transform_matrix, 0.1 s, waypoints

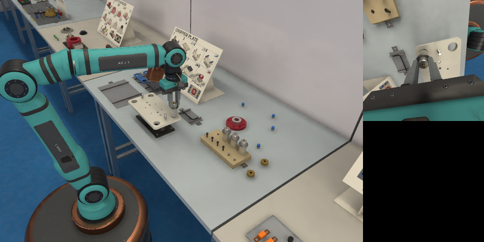R 469 -17 1005, 0 0 -100, -97 -22 0, 23. Base. Camera 110 -1021 1700, 29 75 -59, 93 -37 -1
matrix: 0.225 -0.974 -0.003 0.469 -0.974 -0.225 -0.002 -0.017 0.001 0.004 -1.000 1.005; gripper: 0.023
base: 0.000 0.000 0.000

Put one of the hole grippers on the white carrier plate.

matrix: 0.222 -0.975 0.003 0.469 -0.975 -0.222 -0.011 -0.017 0.012 0.000 -1.000 0.993; gripper: 0.014
base: 0.000 -0.001 0.000
